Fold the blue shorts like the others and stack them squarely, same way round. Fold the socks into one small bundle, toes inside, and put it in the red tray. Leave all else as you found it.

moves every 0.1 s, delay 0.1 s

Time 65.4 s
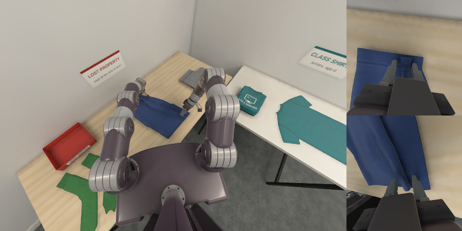C562 R519704362460589477559544567048e541592342 L421702406461590521566511575049e445617333

R503498502502500498500 L503499501501500500500
R501499501 L501499501
R500499500501500499500
hold
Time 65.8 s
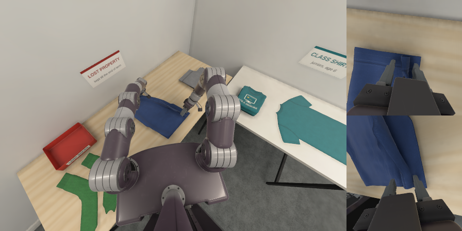C562 R520704363462590479560541568048e541591342 L422702407461590522566510575048e446618333

hold
hold
R500499499
L500498498
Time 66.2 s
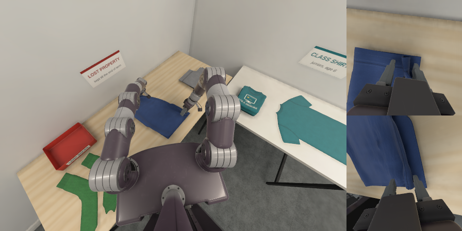C562 R520704363463591479561540569048e541590341 L422702407461590522566510575048e446619333

hold
L500499498
L500499498
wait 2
R501500499501500498500 L500498499502500500500
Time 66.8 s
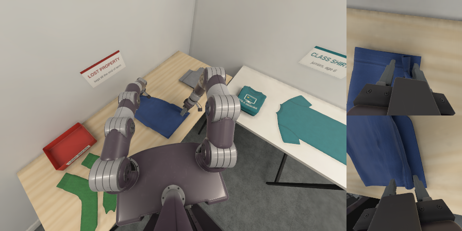C562 R520704363463591479561540569048e541590341 L422702407461590522566510575048e446618333

R503501499503500497500 L500498501503500501500
R504501499504500496500 L500499502503500501500
R505501499504499495500 L501500502504501500500
R506501501505499494500 L502499503505501500500
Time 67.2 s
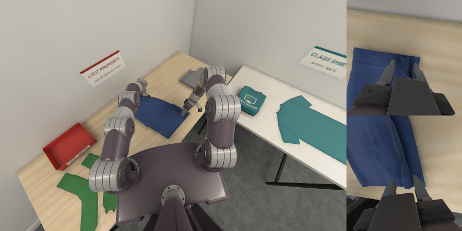C562 R521704363467593482562536570048e540589341 L422702408461588525566508575048e446617333

R506501502505500493500 L502498504505500500500
R506501502505500493500 L503499504505500500500
R507501503505500494500 L504499505505500500500
R507501505504500495500 L505499505505500501500
